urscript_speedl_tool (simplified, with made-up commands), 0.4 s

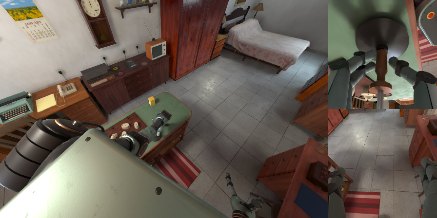R 375 663 29, 58 50 64, 73 3 -68, 126, tips 0 -75 146, 12 74 147, -12 74 147. L -85 848 416, -37 93 -8, 21 0 -98, 21, tips 0 20 146, 12 -18 147, -12 -19 147. Base. Head 30 52. Camera 907, -1 78 62, 100 1 0

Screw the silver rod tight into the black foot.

right: speedl(in_tool([0.000, -0.001, 0.001, 0.00, 0.00, 0.00]), a=5)
right: rq_move(0)
right: set_thumb([0.000, 0.000, 0.000])
right: set_index([0.000, 0.000, 0.000])
right: set_middle([0.000, 0.000, 0.000])
left: speedl(in_tool([0.000, -0.005, 0.000, -0.47, 0.00, -1.18]), a=5)
left: rq_move(255)
left: set_thumb([0.000, 0.001, 0.001])
left: set_index([0.000, 0.000, 0.000])
left: set_middle([0.000, 0.013, 0.000])
set_base([0.000, 0.000, 0.000])
set_head([0.00, 0.00])
